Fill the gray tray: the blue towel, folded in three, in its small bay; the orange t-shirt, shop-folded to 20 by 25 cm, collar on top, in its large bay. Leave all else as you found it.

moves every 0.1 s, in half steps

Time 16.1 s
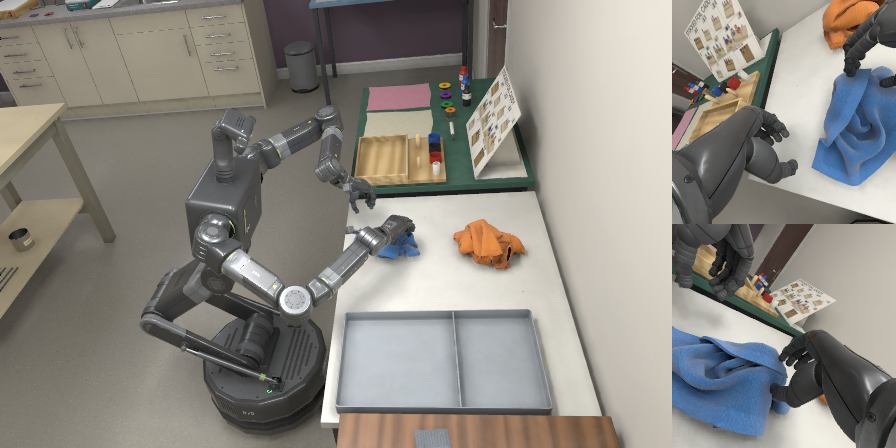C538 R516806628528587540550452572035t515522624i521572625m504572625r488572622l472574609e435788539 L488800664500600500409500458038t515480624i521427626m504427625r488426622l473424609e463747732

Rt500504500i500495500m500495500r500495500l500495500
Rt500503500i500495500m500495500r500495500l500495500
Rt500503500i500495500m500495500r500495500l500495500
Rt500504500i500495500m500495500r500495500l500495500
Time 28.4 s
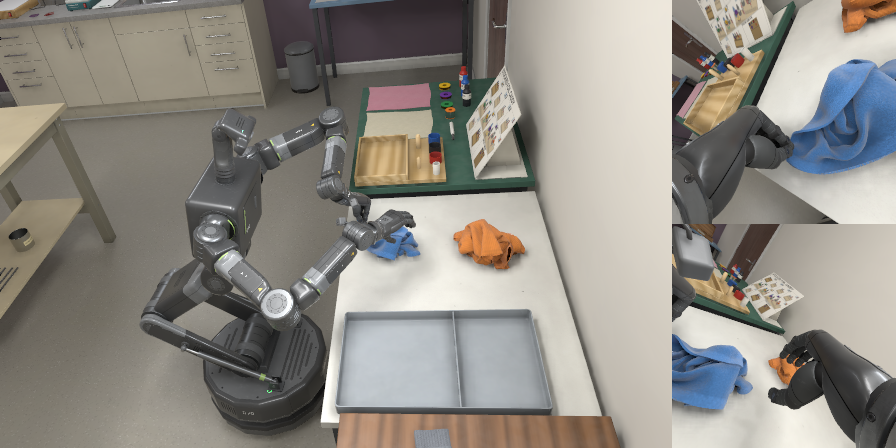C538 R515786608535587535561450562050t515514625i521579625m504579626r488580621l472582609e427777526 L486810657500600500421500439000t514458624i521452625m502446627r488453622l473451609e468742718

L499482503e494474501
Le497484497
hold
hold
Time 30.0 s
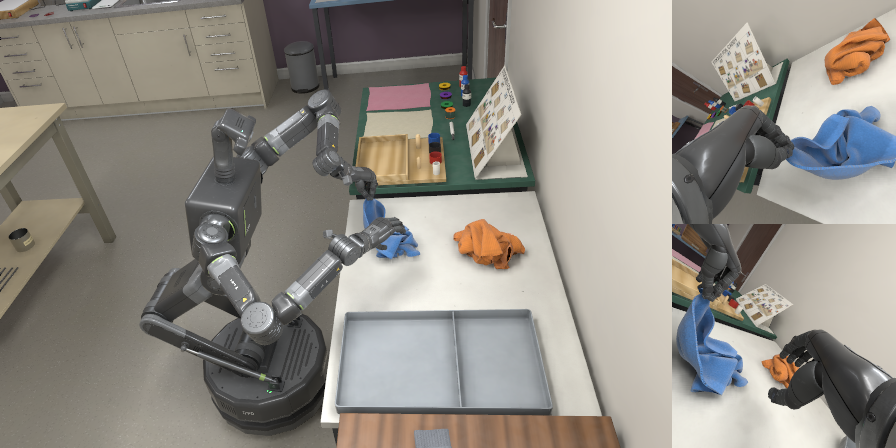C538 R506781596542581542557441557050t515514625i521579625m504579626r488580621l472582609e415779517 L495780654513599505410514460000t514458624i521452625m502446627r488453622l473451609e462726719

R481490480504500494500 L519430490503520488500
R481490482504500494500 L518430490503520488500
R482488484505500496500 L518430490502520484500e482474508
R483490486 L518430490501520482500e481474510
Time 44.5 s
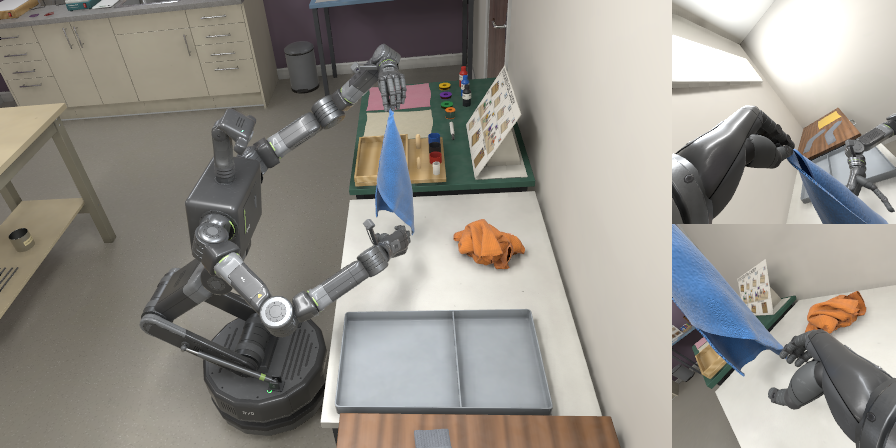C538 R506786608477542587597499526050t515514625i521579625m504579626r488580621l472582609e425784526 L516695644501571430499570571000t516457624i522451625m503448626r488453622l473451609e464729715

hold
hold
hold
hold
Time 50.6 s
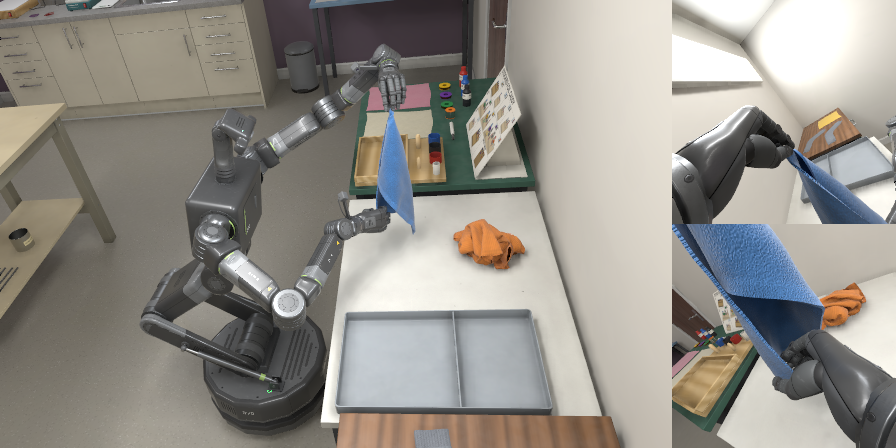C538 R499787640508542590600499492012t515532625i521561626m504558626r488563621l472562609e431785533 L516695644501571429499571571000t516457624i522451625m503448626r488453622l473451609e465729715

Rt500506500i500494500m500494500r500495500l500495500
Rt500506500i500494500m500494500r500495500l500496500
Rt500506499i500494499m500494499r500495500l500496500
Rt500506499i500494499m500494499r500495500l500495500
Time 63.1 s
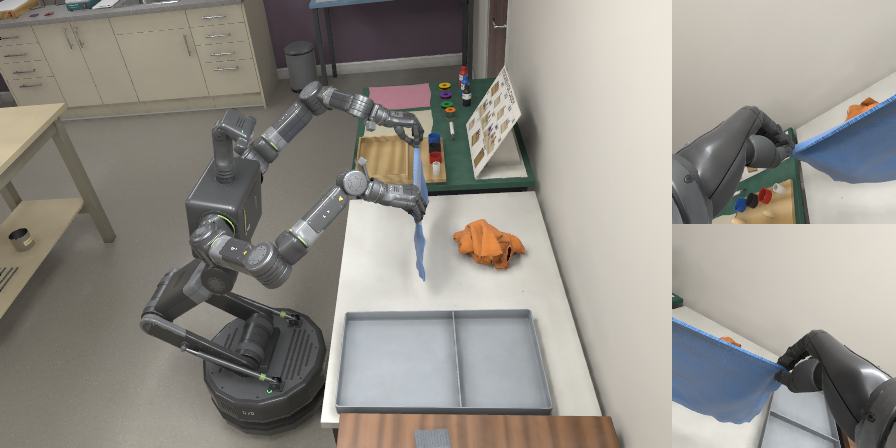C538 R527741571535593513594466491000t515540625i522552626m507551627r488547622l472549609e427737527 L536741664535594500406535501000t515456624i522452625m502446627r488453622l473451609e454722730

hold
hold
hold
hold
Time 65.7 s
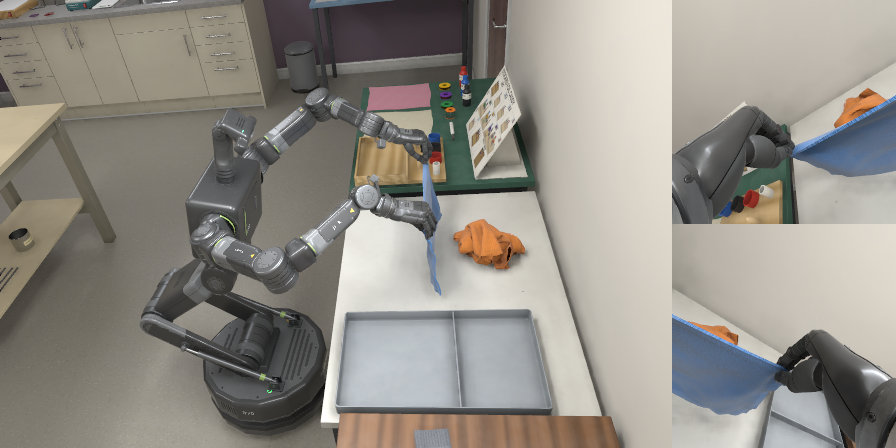C538 R533758571536593505593465491000t515540625i522552626m507551627r488547622l472549609e430743528 L542758663534594500406534501000t515456624i522452625m502446627r488453622l473451609e458728730

R468546503 L470546502e499520518
R468542503500500496500 L468544503e495514519
R468544503 L469544504
R468542503 L469540504
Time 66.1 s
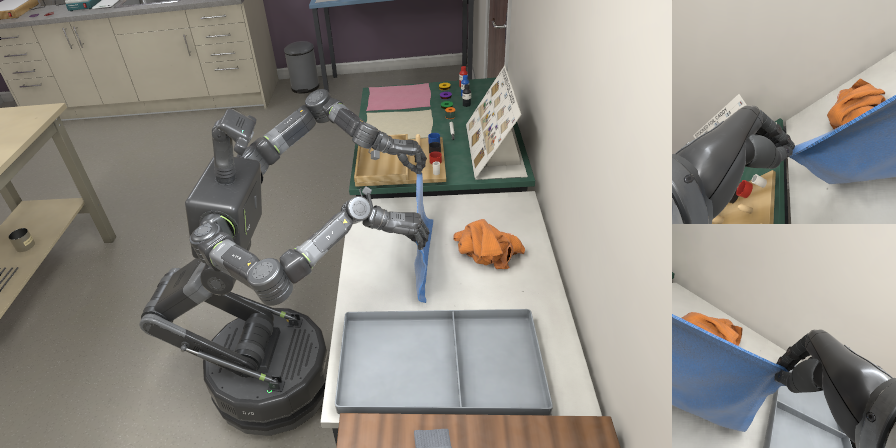C538 R528767572538592505592462491000t515540625i522552626m507551627r488547622l472549609e425748523 L537767663535594500406535501000t515456624i522452625m502446627r488453622l473451609e457731734

R467542505499500498500 L467542505
R467540503e481516482 L467542503
R465540504501500497500e479518481 L467540503
R465538504501500497500e480518483 L465538504
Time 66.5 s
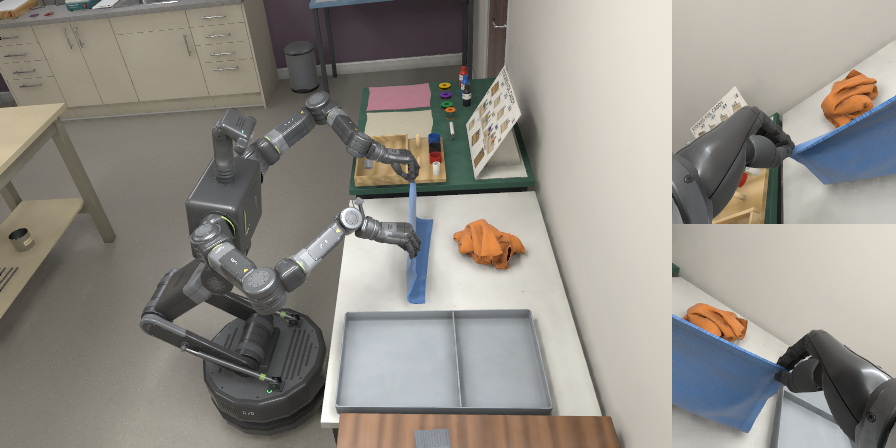C538 R521775572540592505592461491000t515540625i522552626m507551627r488547622l472549609e422752519 L531776664535594500406534501000t515456624i522452625m502446627r488453622l473451609e457735737

R465538504498500496500e480520484 L463538505
R465538504 L463538505
R462540503499500498500 L465540504
R462540503501500497500 L466540506
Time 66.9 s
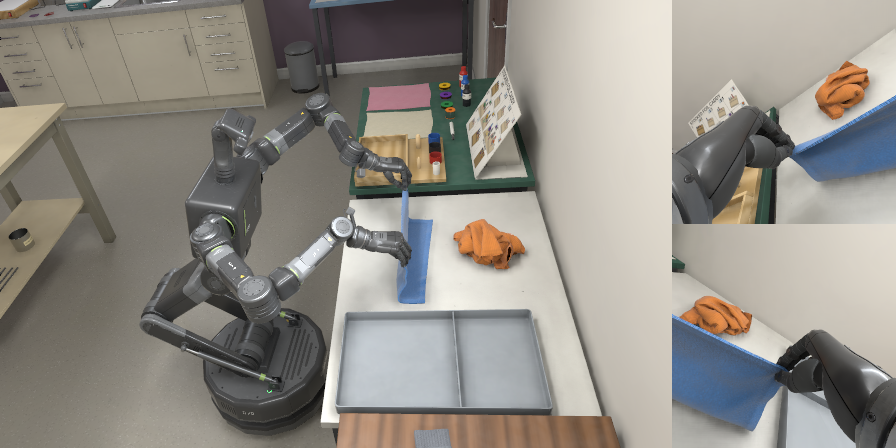C538 R516782573541591504591459491000t515540625i522552626m507551627r488547622l472549609e417756516 L525783665535594500406535501000t515456624i522452625m502446627r488453622l473451609e456738740

R462538503 L465540504
R463538505499500498500 L463536505
R463538505499500498500 L463536505e498514510
R465538504499500498500 L463538505e498508505
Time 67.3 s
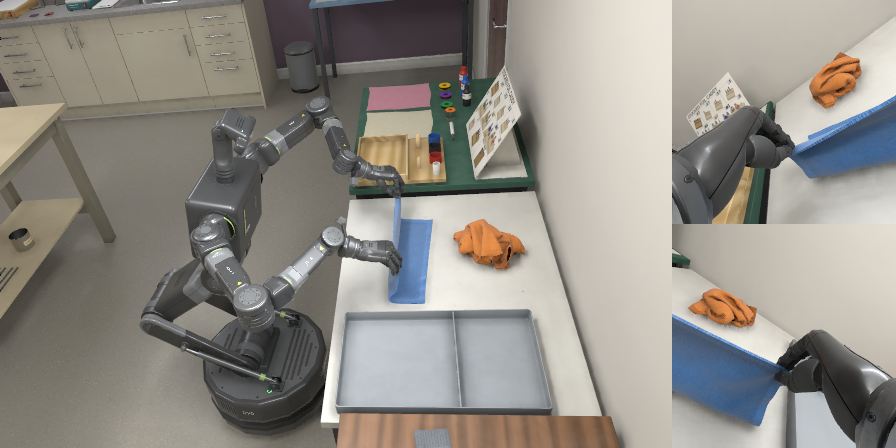C538 R508791574543590504590457491000t515540625i522552626m507551627r488547622l472549609e413761513 L517792666535594500406535501000t515456624i522452625m502446627r488453622l473451609e455742742

R464538502501500497500 L465538504e500512504
R463536505500500496500 L465538504e501518506
R460540504 L463540505e502522504
R463536505498500496500 L463536505e501520506
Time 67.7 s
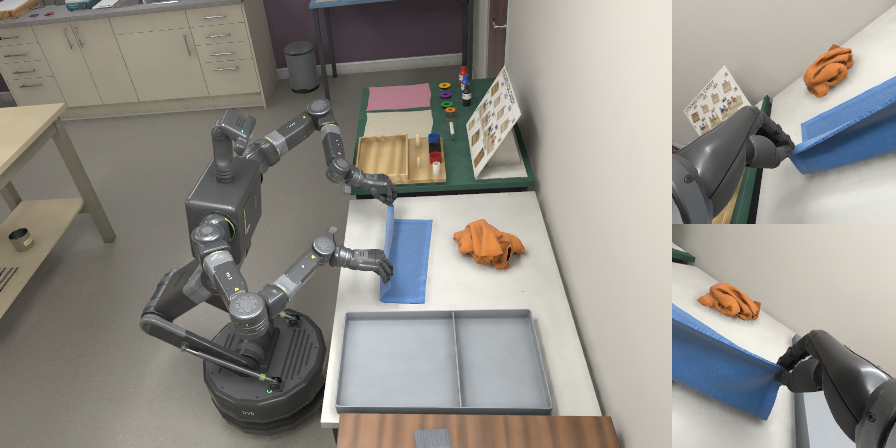C538 R502799575545589504589456491000t515540625i522552626m507551627r488547622l472549609e409765511 L511799666534594500406534501000t515456624i522452625m502446627r488453622l473451609e455745743

R462536503 L461536506e501520506
R460538504499500498500 L461536506e501520506
R460534504 L461534506e501516502
R460534504501500497500 L460534504
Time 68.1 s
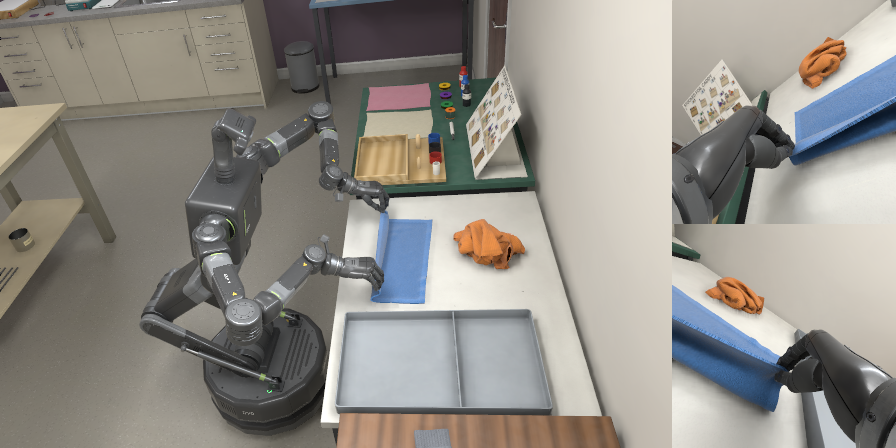C538 R493807575546589504588454491000t515540625i522552626m507551627r488547622l472549609e405769509 L503807667534594500406534501000t515456624i522452625m502446627r488453622l473451609e455749744

R459534505500500496500 L459534505
R459534505 L459532505
R457532505498500496500 L457532505
R459528505498500496500e482510494 L459528505
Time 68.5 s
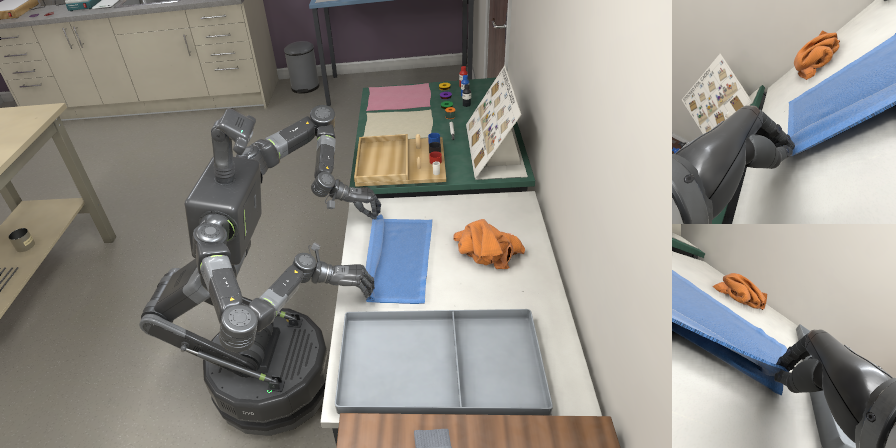C538 R486814576549587504587452491000t515540625i522552626m507551627r488547622l472549609e401773508 L495814668535594500406535501000t515456624i522452625m502446627r488453622l473451609e456753744

R465522504498500496500 L465524504
R473516503 L473516503
R484510503 L486508502e503502497
R494502501
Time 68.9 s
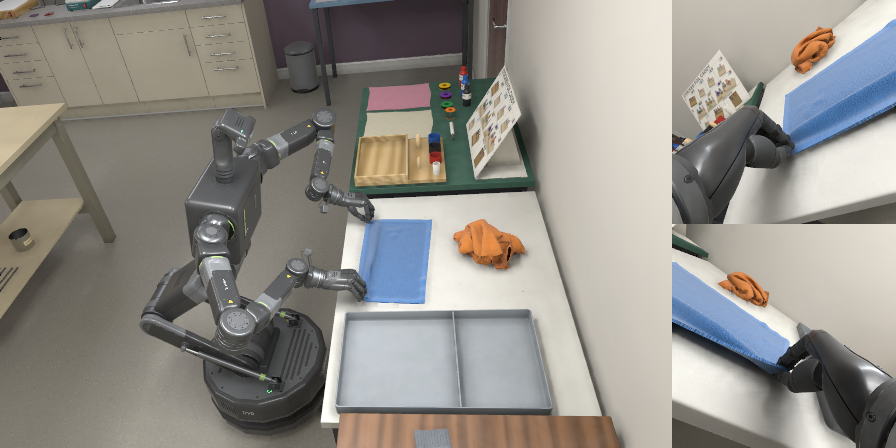C538 R480818577550587503586450491000t515541625i522552626m507551627r488547622l472549609e398775508 L489818668534594500406534501000t515456624i522452625m502446627r488453622l473451609e456756743

hold
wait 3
L499498503
R500500500
L501498502
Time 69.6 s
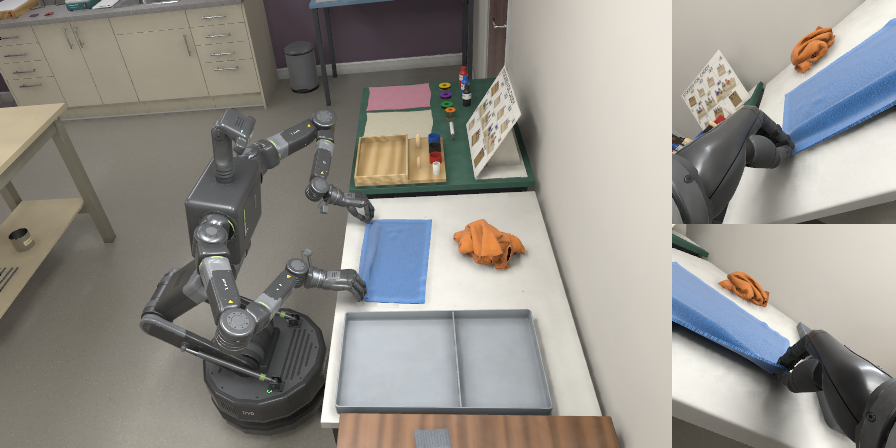C538 R480818577550587503586450491000t515541625i522552626m507551627r488547622l472549609e398775508 L489818669534594500406534501000t515456624i522452625m502446627r488453622l473451609e456755743

hold
hold
hold
Rt505536481i497480491 Lt505468482i496518491
R497496499t503524488i498490495m497494495r499507501l498506501 Lt503480490i498510496m502506496r499494501l498494501
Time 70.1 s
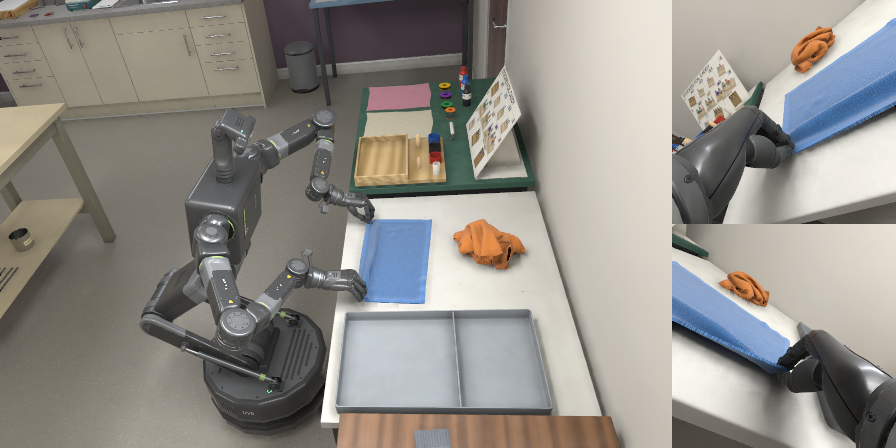C538 R480818577550587503586451491000t515540625i522552626m507551627r488547622l472549609e398775508 L490818669534594500406534501000t515456624i523451625m502446627r488453622l473451609e456755743

Rt501499498i499511501m497510499r499516501l498515502 Lt501505499i499491500m501490499r499484501l498486501
Rt501480500i499519500m498518499r500527502l500522501 Lt500522501i500478501m501484500r499476500l498476500
Rt501476500i499520499m500521499r500518499l502520499 Lt499527501i498477500m501486499r500482500l501482500
Ri500515499r501508498 Lt499522501m501487499r501492499
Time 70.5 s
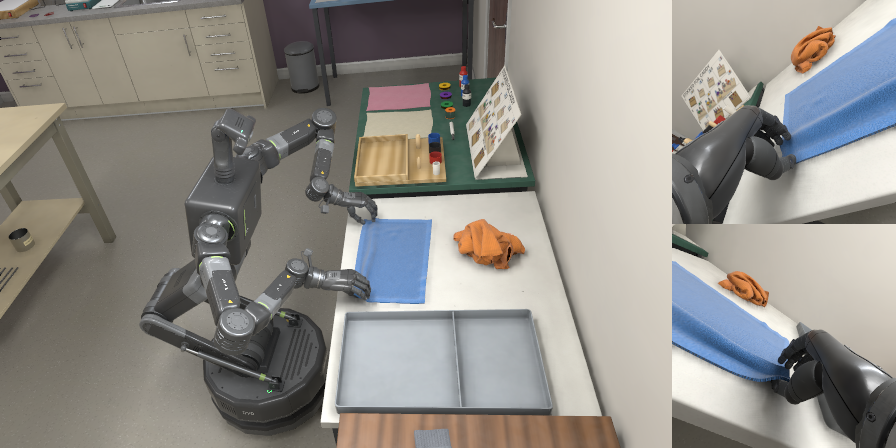C538 R480818576550586503586450491031t515525624i521571626m504571626r487571622l472572610e398775508 L490818669535594500406535501029t515474624i522430626m504431626r487430622l471428610e456755743

Ri500506499r501504498l501507499 L496498502t500513500r501494499l502494499
Rt499493501i500501500m500502500 Lt500509500m500496500
Rt499493501 Lt500508500
Lt500508501
Rt499493501
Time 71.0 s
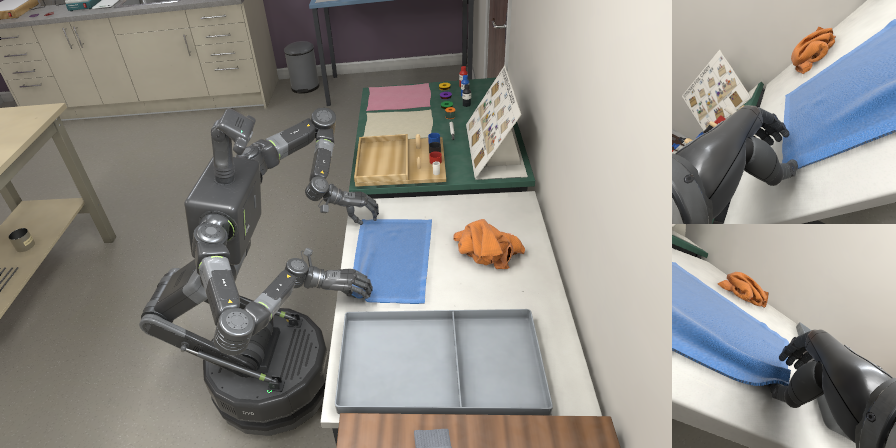C538 R480817576550586503586450491038t515522624i521574625m504575625r488575621l472577609e398774508 L490818669534594500406534501040t515481623i521426626m504425625r487425621l473423609e456755744

R496500502t499492501
L496500500
R496500502t499492501
R494498502t499492501 L494500501
L494500502
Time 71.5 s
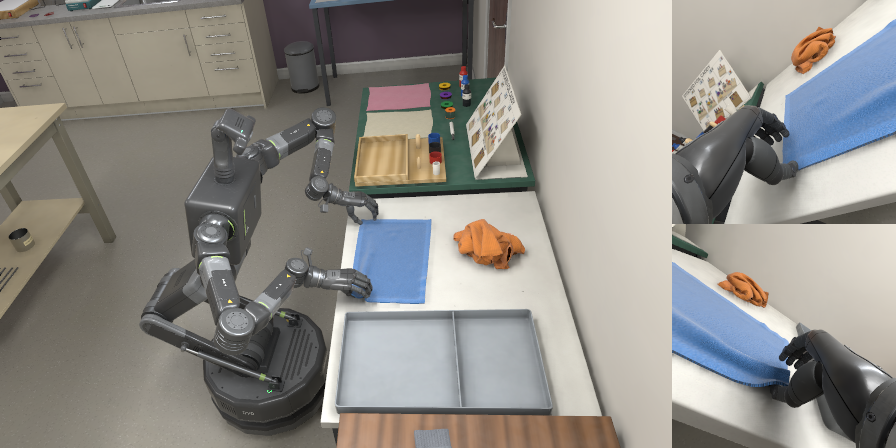C538 R480817577550586503586450491039t515520624i521574625m504575625r488575621l472577609e398774508 L489817669534594500406534501041t515482624i521426626m504425625r487425621l473423609e456755744

R492498501 L493498503
R492498501t499493500 L491498504t500505501
R490498502 L488498503t500504501
R487498501t500495500 L488498503
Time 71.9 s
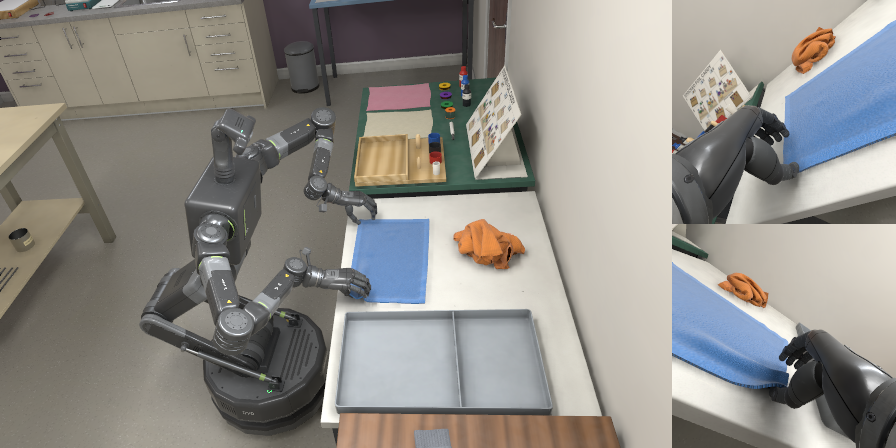C538 R479816577550586503586450491043t515516625i521574625m504575625r488575621l472577609e398774507 L488817669534594500406534501043t515484625i521426626m504425625r487425621l473423609e456755744

R487496501t500497500 L489496505t500502501
R487494499 L489496505t500501501
R487492501t500499500 L490494507
R488488498497498503500t500503500 L492490508499504503500t500499500
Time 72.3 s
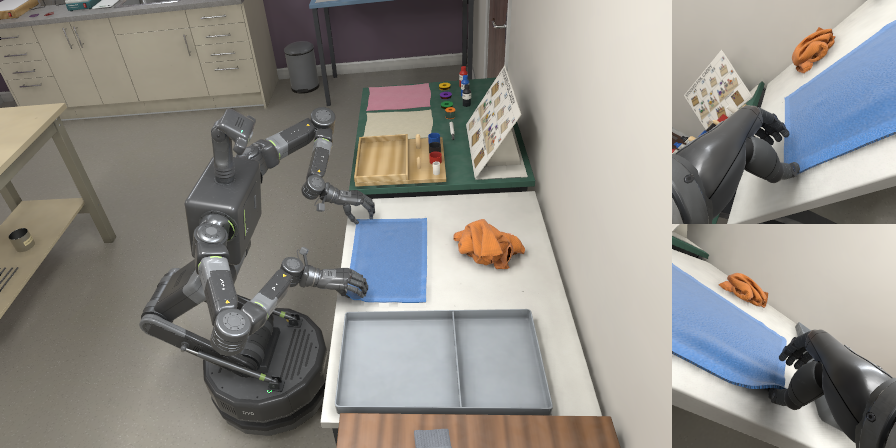C538 R477816576550587503586451491045t515514624i521574625m504575625r488575621l472577609e396774507 L486816670534594500406534501044t515484626i521426626m504425625r487425621l473423609e455755745

R488482498495494509500t500505500 L493482509501510506500t500499499
R489470494494494511500 L496470510501514508500t500498499
R488462492493492514500 L499462513501518508500t500498499e455468543
R492458491494492516500 L502458514499518509500
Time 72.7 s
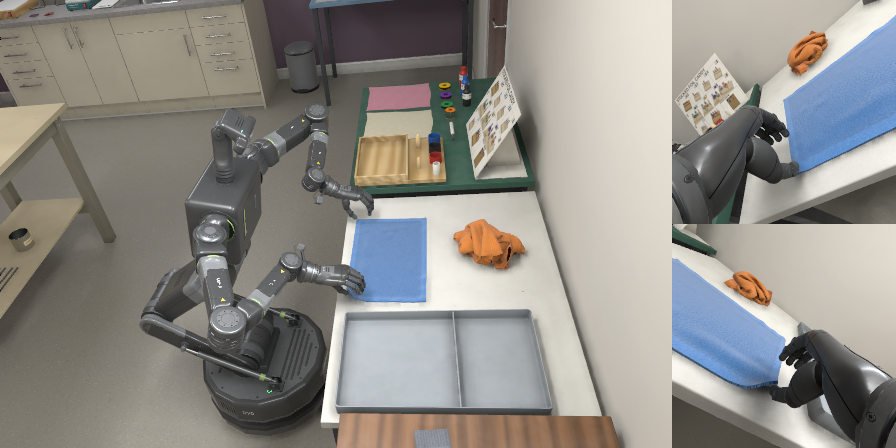C538 R474811575544590502590457497041t515518625i521574625m504575625r488575621l472577609e394769505 L486812672530596498405530509042t515482625i521426626m504425625r487425621l473423609e449751752

R495460489492490517500 L499460513502520510500t500499500
R502466488493484518500 L504464509503522512500
R508468488493476518500 L511468506505526511500
R518470486494472518500 L520470507505528511500
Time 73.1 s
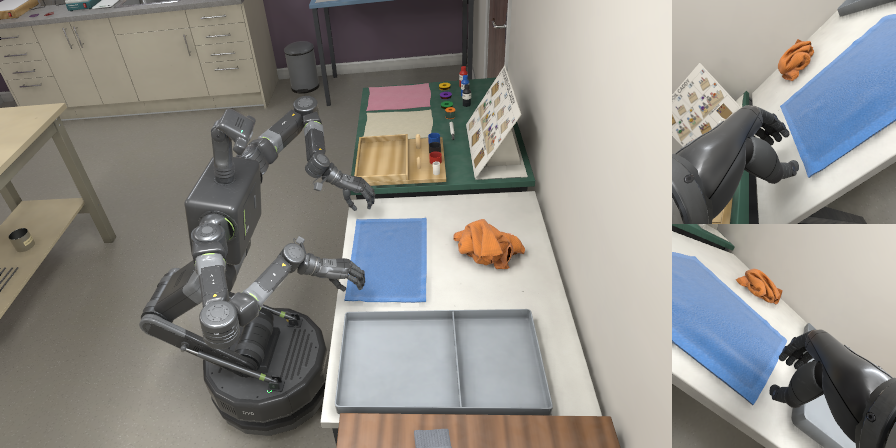C538 R474805573534594501594466506041t515519625i521574625m504575625r488575621l472577609e392763504 L486806674523597496405523522041t515481625i521426626m504425625r487425621l473423609e440748759

R526472485494470518500 L528472503507530510500
R536472482496472517500 L538474501505530511500
R545472483496472517500e525470507 L545474498505528511500
R553474482494472518500e540472511 L552474500505528511500
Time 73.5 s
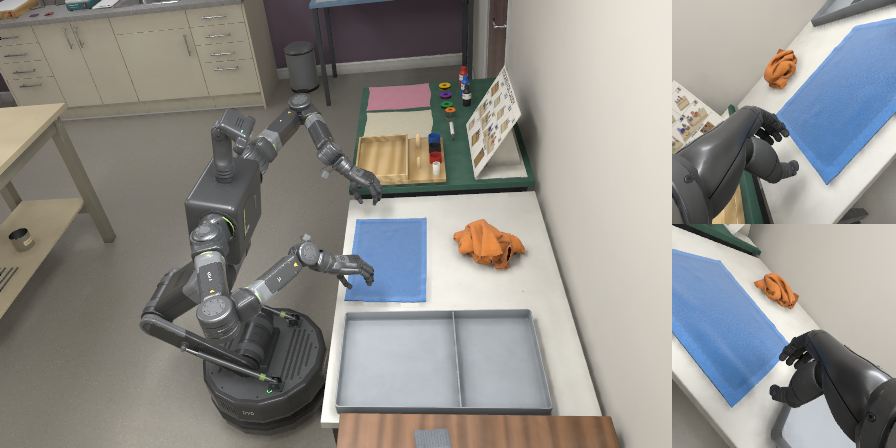C538 R481800570520598503594480528041t515519625i521574625m504575625r488575621l472577609e393758505 L493800674513599496411514543041t515481625i521426626m504425625r487425621l473423609e437745760

R561476480494470518500 L558474497507530510500
R568480480494470518500 L565478494507530510500e529472470
R573478478494470518500 L570478492507530510500
R579478477494470518500 L576480489507528510500
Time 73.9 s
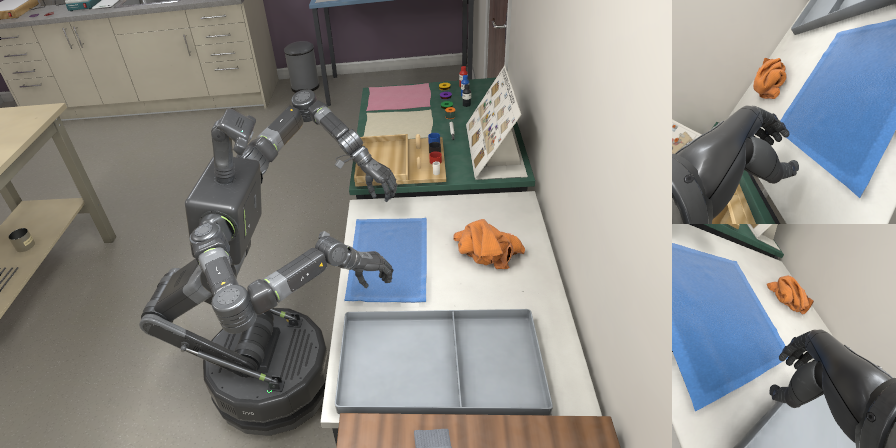C538 R494796566507600502588493547041t515519625i521574625m504575625r488575621l472577609e405754509 L506796673505600498421505560041t515481625i521426626m504425625r487425621l473423609e442740755

R580480479496472515500 L574484490504526509500
R554488488498482510500 L549488492502518506500
R522494495
hold
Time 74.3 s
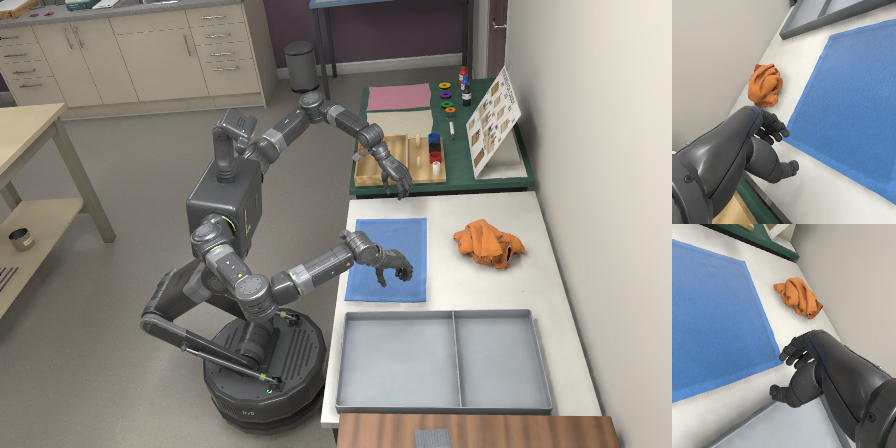C538 R505793563499600501581500558041t515519625i521574625m504575625r488575621l472577609e416753515 L516794672500600500429500570041t515481625i521426626m504425625r487425621l473423609e449739749

L494496501
hold
hold
hold
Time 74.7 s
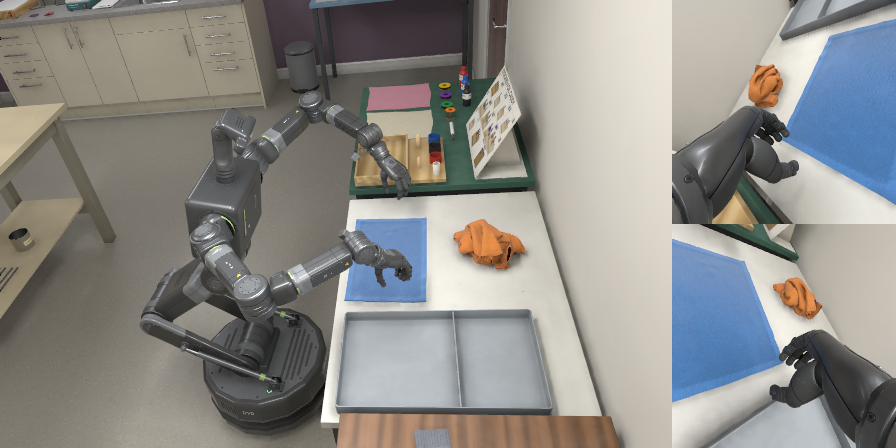C538 R505793563500600501582500558041t515519625i521574625m504575625r488575621l472577609e416753515 L516794672500600500429500570041t515481625i521426626m504425625r487425621l473423609e449739749

R499500498 L500500500
R497500499
hold
hold
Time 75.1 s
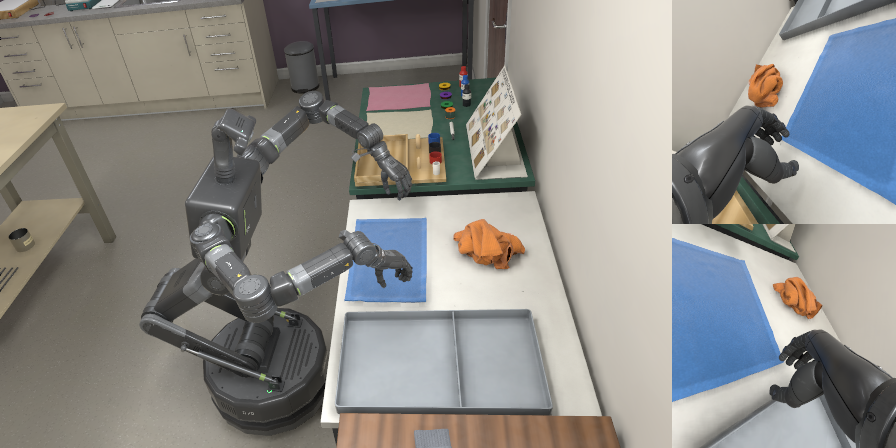C538 R505794563500600500582500558041t515519625i521574625m504575625r488575621l472577609e416753515 L516794672500600500429500570041t515481625i521426626m504425625r487425621l473423609e449739749

hold
R495502504500494500500t500505500i500495500m500495500r500496500l500496500 L495502498500508500500t500494500i500506500m500505500r500505500l500505500
R491506510500488500500 L490506498500514500500
R486514517500480500500t500505500i500495500m500495500r500496500l500496500 L488514498500522500500m500505500r500505500l500505500
R483518522499474498500t500504499m500499499r500497500l500497500 L487518499500530500500t500493499i500505499
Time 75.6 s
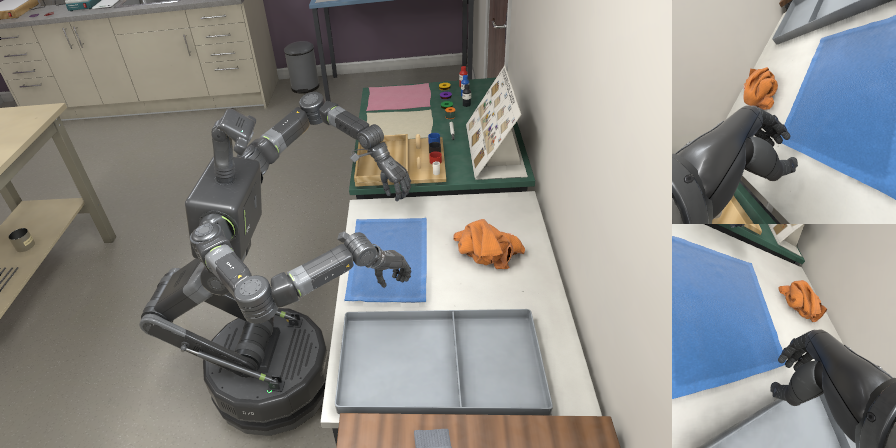C538 R504795564500600500577500564031t515523625i521569625m504570625r488571621l472573609e416755515 L515796671500600500435500576030t516476625i521432626m504430625r487430621l473428609e449741749

R483520522499472498500t501511498i500495499m500497499 L486520497500534500500t499499500i500500499
R483520520500470500500t500502500i500499500m500499500e509510505 L486522497500534500500i500499500
R484522518500470500500t501506499i500497499m500498500 L488522497498534501500
R486524517500470500500t500495501i500502501m500500501 L488524498500534500500t500501500e510518493
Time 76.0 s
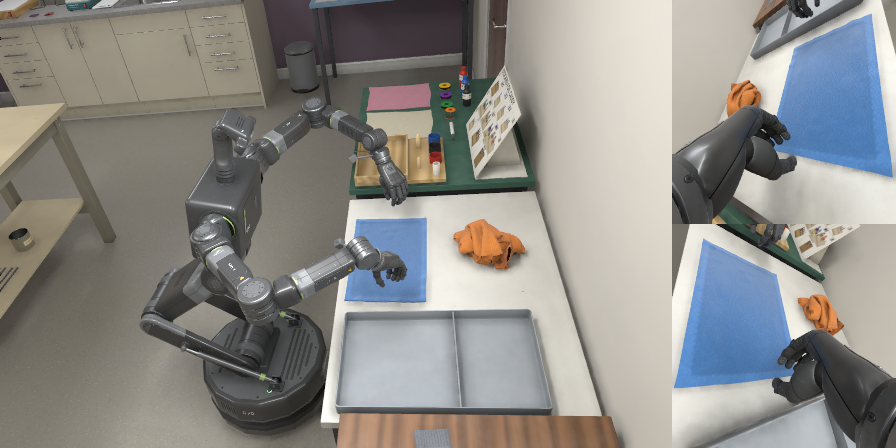C538 R501800568500600500563500578023t515529624i521566625m504568625r488569621l472571609e417757516 L513800671500600500454500589028t515474625i521432626m504431625r487431621l473429609e450746749

R487526516500472500500 L488524498500534500500e508516494
R488524514500472500500 L488526498500534500500
R489526511500470500500 L491526499500534500500
R491526508500470500500 L493526499500534500500
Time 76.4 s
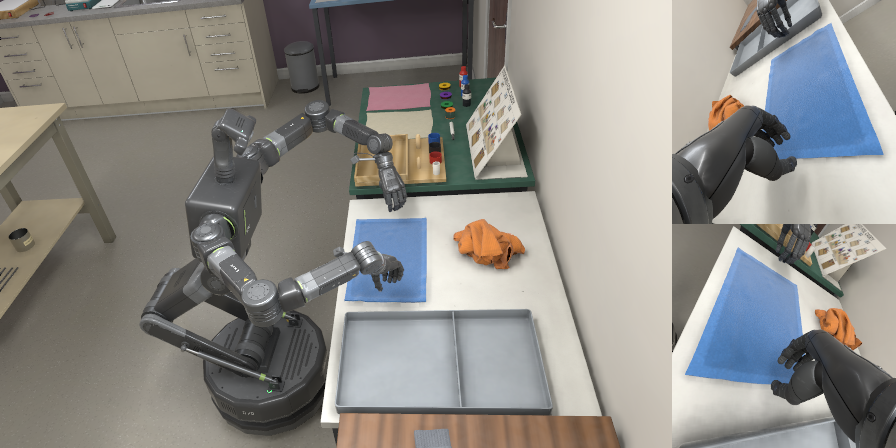C538 R499805571500600500548500587027t515525624i521568626m504568626r488569621l472571609e420760517 L511805670500600500473500596028t515475625i521432626m504431625r487431621l473429609e452749748

R492526508500470500500 L495526498500534500500
R495526504500472500500 L497526497499532498500
R497528503500474500500 L497528499499528498500
R498528501500478500500 L498528501500524500500
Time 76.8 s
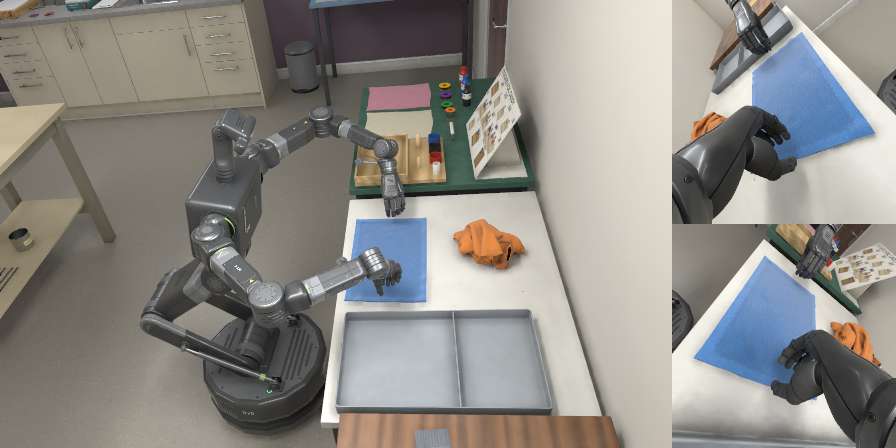C538 R498810572500600500530500595028t515525624i521568626m504568626r488569621l472571609e423764520 L511811670501600500496500600028t515475625i521432626m504431625r487431621l473429609e455754745

R497530499500480500500 L498530501500520500500
R497530499500482500500 L498530501500518500500e513512484
R498526501500484500500 L497526499500514500500
R498520501500488500500 L497518499500510500500
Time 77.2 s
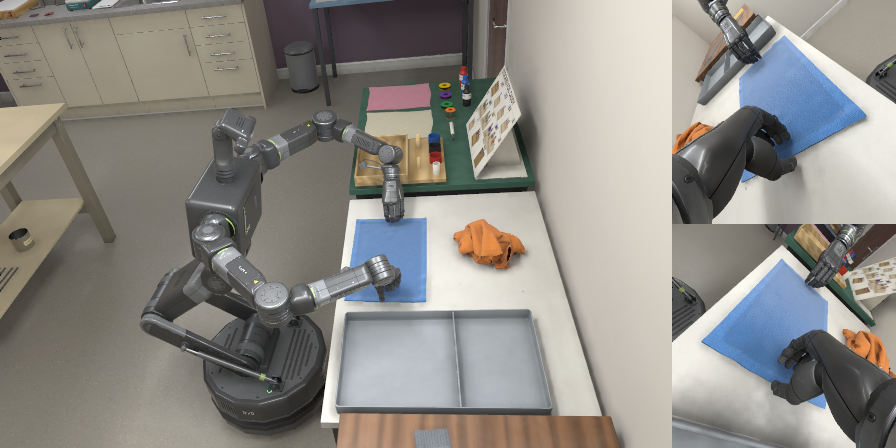C538 R498817572500600500517500599028t515525624i521568626m504568626r488569621l472571609e425768522 L510817670500600500509500600028t515475625i521432626m504431625r487431621l473429609e457757742

L498510501
hold
hold
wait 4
R496496500 L496496500
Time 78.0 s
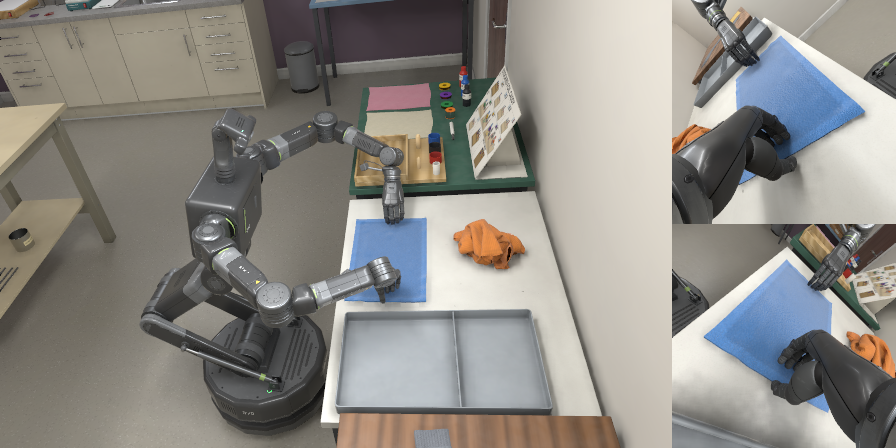C538 R498819572500600500513500599028t515525624i521568626m504568626r488569621l472571609e426768522 L511819670500600500512500599028t515475625i521432626m504431625r487431621l473429609e458758742

L496494500
hold
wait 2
R498498501 L498498501
R498500501 L498502501
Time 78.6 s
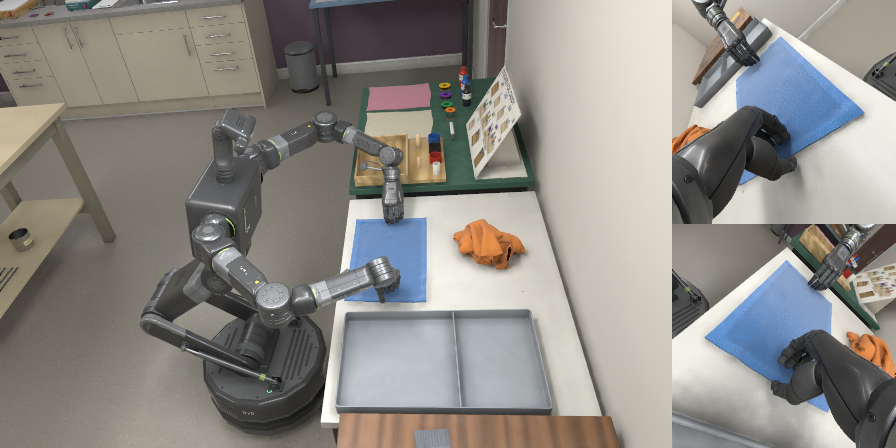C538 R498818572500600500513500599028t515525624i521568626m504568626r488569621l472571609e425768522 L510819670500600500512500599028t515475625i521432626m504431625r487431621l473429609e458757742

R498504501 L498506501
R498508501 L498508501
R498508501 L498508501
R498508501 L498508501
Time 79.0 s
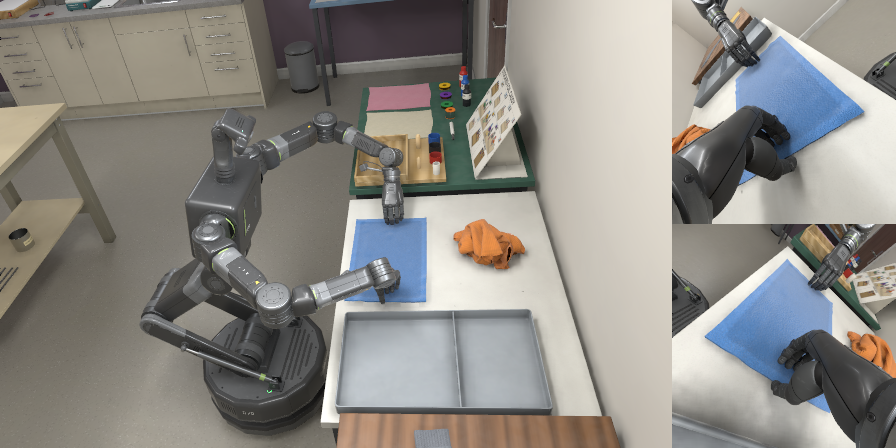C538 R498819572500600500513500599027t515525624i521568626m504568625r488569621l472571609e425769522 L510820670501600499512501599028t515475625i521432626m504432625r487431621l473429609e458758742

R497508499m500501500 L498508501
R497508499i500501500
L498510501
hold
Ri500501500
Rm499502501 L499508503
Ri500502500
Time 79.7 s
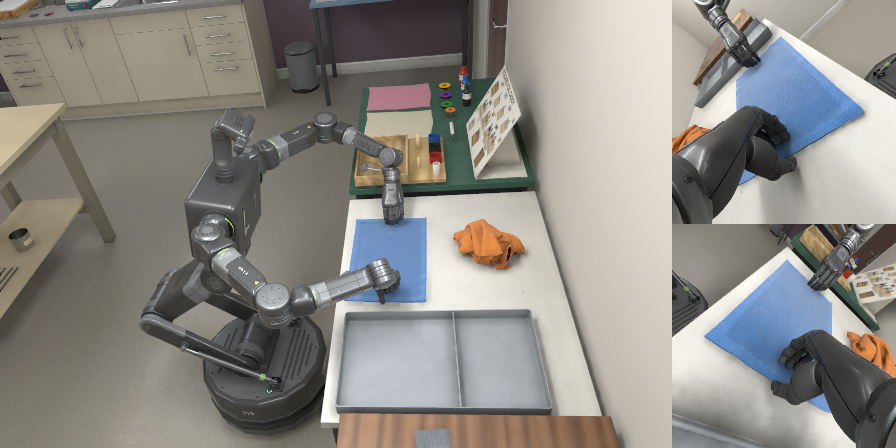C538 R498820572501600501513499599027t515525624i521568625m504567625r488569621l472571609e425769522 L510820670500600499512501599027t515475625i521433625m504432625r487431621l473429609e458759742

Li499498500
R499506498501500502500i501502500m500503501 L499508503500500500500m500498501
R499506498504500500500 L499508503496502502500
R499506498507500501500 L499508503494502502500
R497506497509500501500 L499506503493500503500
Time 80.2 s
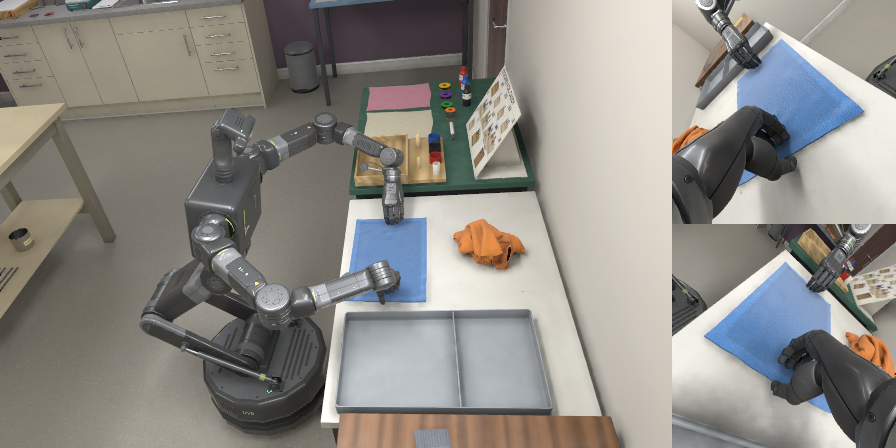C538 R498820572500600504513496599028t515525624i521569625m504568625r488569621l472571609e425770522 L510820670500600496513504599028t515475624i520432625m504432625r487431621l473429609e458759742

R497506499509500501500i500501501 L499506503493500503500i501499501
R497508499t499500500
Rt500503500m500499500r500496500l500495500 L496508502
Rt500501500i500499500r499500500l501500500
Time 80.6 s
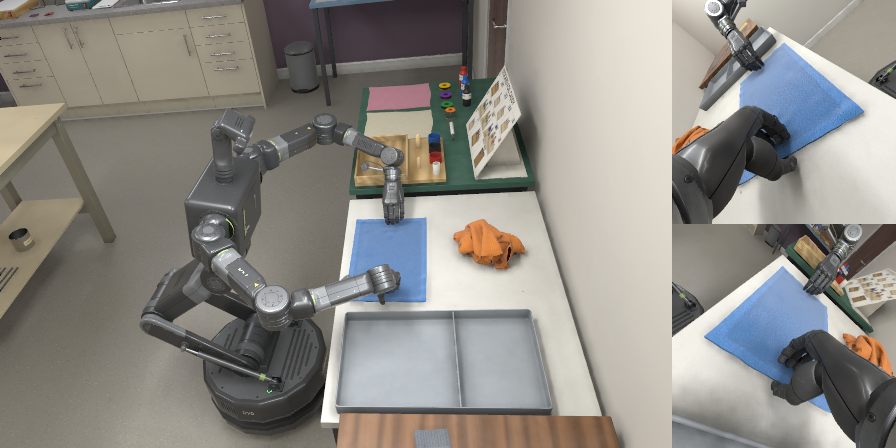C538 R498820572500600508513492599029t515525624i521570626m504570626r488569621l472571609e425771522 L510820670499600493513507599029t516474624i521431626m504431626r487431621l473429609e457760743

Rr500501500
Li500501499
Rt500502500i500496500m500497500r500498500l500496500 Lt499498500i500505499m500503500r500503500l500503500
R497506503t500504500i500494500m500495500r500496500 L497506499t500496500i500506500m500506500r500505500l500505500
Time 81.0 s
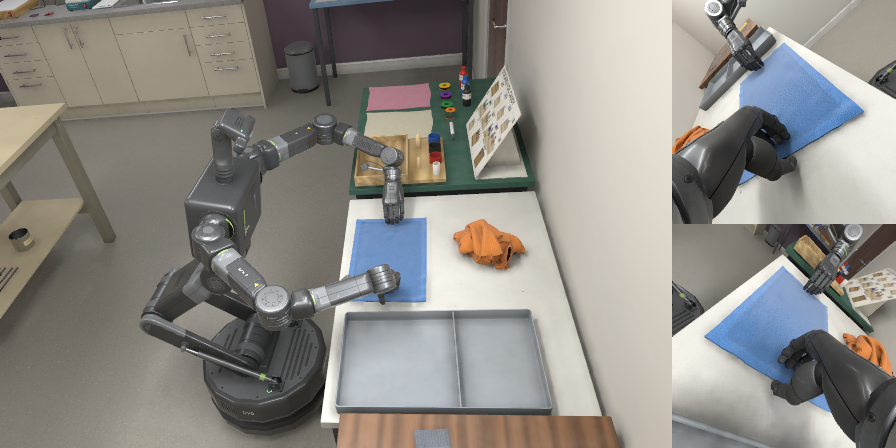C538 R498820572500600507513493599027t515525624i521568626m504568625r488568621l473570609e425771522 L510820670499600493513507599028t515474624i521432625m504431626r487432621l473430609e457760743

Ri500494500m500495500r500496500l500495500 L497506497r500505500l500505500
R498504505t500505500i500493500m500494500r500496500l500495500 L498506494t500495500i500505500m500506500r500505500l500505500
R499504507t500505500i500493500m500494500r500496500l500494500 L495506493t500495500i500506500m500506500r500505500l500505500
R499504507t500505500i500493499m500494499r500496500l500494500 L495504493t500495500i500506500m500506500r500505500l500505500
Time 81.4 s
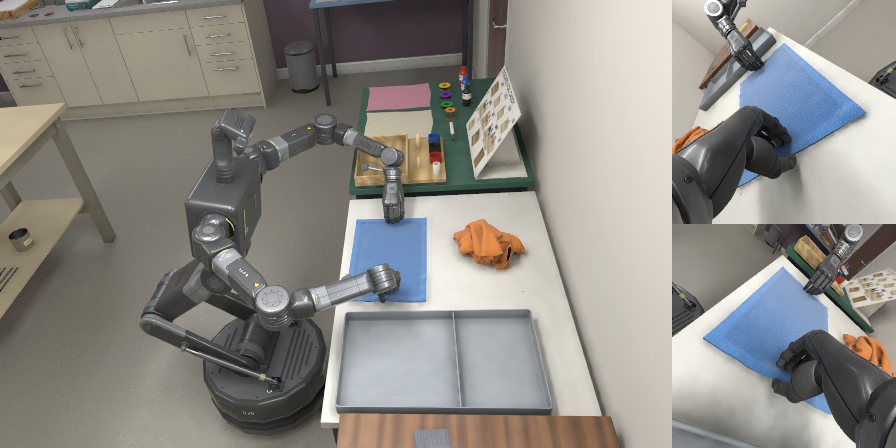C538 R498820573500600508513492599017t515529624i521561626m504562626r488563621l472563610e425771522 L510820669499600493513507599018t515471625i521439626m504438626r487438622l472437609e457760742

R499504507t500505500i500492499m500494499r500496500l500494500 L495504493t500495500i500506500m500507499r500505500l500505500
R498504505t500505500i500493500m500494500r500496500l500494500 L496506495t500495500i500507499m500507499r500505500l500505500
R499504507t500505500i499494500m500495500r500496500l500494500 L496506495t500494500i500507500m500506500r500505500l500505500
R498504505t500505500i500493499m500495500r500496500l500494500 L496506495t500494500i500506500m500506500r500505500l500505500
